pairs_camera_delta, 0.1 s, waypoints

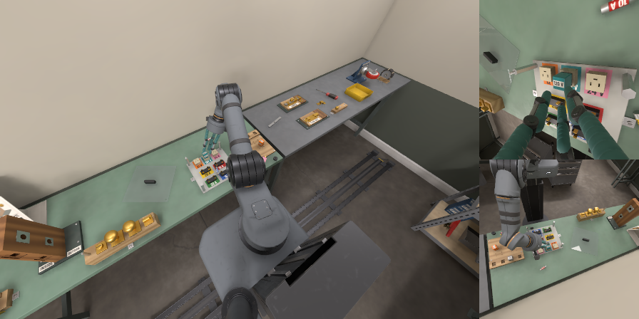R -189 -58 997, -37 78 50, 15 -48 87, 29. Base. Camera 879, 0 -57 -82

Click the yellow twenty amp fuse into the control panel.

position x=+5 y=+5 z=-6 rotation rx=+6.5 ry=-16.8 rz=-13.9 | base forward=+0 left=+0 turn_left=+0.0
